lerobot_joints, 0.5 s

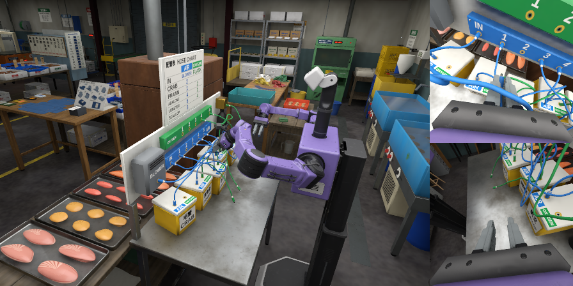R joints 106 95 75 98 107 101 -115, 428 -387 228, 7 76 -64, 100 -9 1, 28. L joints 118 46 78 121 -89 -94 -60, 554 137 319, 75 7 -66, 18 -98 10, 12. Torso joints 795. Base. Camera 104 1255 929, 32 -84 -43, -93 -37 3
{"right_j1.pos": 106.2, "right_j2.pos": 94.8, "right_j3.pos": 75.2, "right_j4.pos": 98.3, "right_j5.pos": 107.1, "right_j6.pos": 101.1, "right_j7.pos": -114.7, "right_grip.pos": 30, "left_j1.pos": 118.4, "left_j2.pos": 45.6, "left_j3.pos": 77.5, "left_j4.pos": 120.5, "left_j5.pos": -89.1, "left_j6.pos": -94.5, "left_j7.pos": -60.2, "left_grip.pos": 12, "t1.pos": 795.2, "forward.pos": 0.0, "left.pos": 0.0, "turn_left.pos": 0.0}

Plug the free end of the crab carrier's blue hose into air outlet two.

{"right_j1.pos": 106.2, "right_j2.pos": 94.9, "right_j3.pos": 75.2, "right_j4.pos": 98.3, "right_j5.pos": 107.1, "right_j6.pos": 101.2, "right_j7.pos": -114.8, "right_grip.pos": 30, "left_j1.pos": 108.7, "left_j2.pos": 33.7, "left_j3.pos": 77.2, "left_j4.pos": 101.7, "left_j5.pos": -100.7, "left_j6.pos": -80.8, "left_j7.pos": -78.8, "left_grip.pos": 0, "t1.pos": 795.2, "forward.pos": -0.1, "left.pos": 0.0, "turn_left.pos": 0.0}
